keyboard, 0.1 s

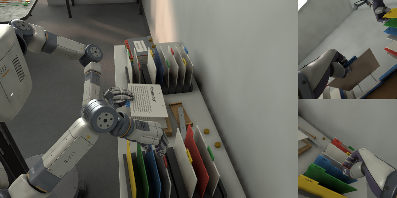R 15 618 491, 17 98 3, 97 -17 17, 10, tips 15 34 124, 21 59 126, 4 59 125, -12 60 121, -28 62 109. L -74 700 807, 100 -6 7, 5 98 20, 0, tips 16 -42 124, 21 -55 126, 4 -53 125, -12 -51 121, -27 -49 109. Base. Camera 818, 0 65 76, 100 0 0

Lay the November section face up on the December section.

L> f3
